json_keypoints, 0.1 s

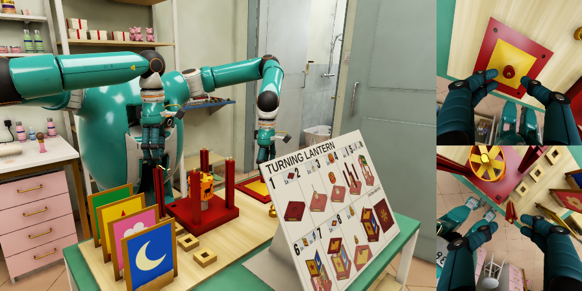R 358 -99 211, 1 0 -100, 71 -71 1, 38, tips 0 -28 145, 12 27 146, -12 27 146. L 414 281 92, 0 0 -100, 37 -93 0, 38, tips 0 28 145, 12 -27 147, -12 -27 146. Base. Camera 1000 -416 459, -74 61 -30, 64 77 -1
{"right": {"points": [357.2, -99.0, 331.3, 337.5, -79.0, 211.1, 378.1, -119.8, 211.4], "thumb": [0.0, -28.0, 145.0], "index": [11.5, 26.6, 146.5], "middle": [-11.5, 26.7, 146.5]}, "left": {"points": [413.8, 280.7, 212.0, 424.3, 254.2, 91.9, 402.9, 308.1, 92.1], "thumb": [0.0, 28.1, 145.5], "index": [11.5, -26.7, 146.6], "middle": [-11.5, -27.2, 146.4]}, "base": [0.0, 0.0, 0.000]}

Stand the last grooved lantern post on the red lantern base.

{"right": {"points": [357.2, -99.0, 314.3, 337.6, -78.8, 194.1, 378.0, -120.0, 194.4], "thumb": [0.0, -28.1, 145.0], "index": [11.5, 26.6, 146.4], "middle": [-11.5, 26.7, 146.4]}, "left": {"points": [413.8, 280.7, 211.9, 424.2, 254.2, 91.8, 402.9, 307.9, 92.0], "thumb": [0.0, 28.2, 145.6], "index": [11.5, -26.6, 146.6], "middle": [-11.5, -27.3, 146.3]}, "base": [0.0, -0.1, 0.000]}
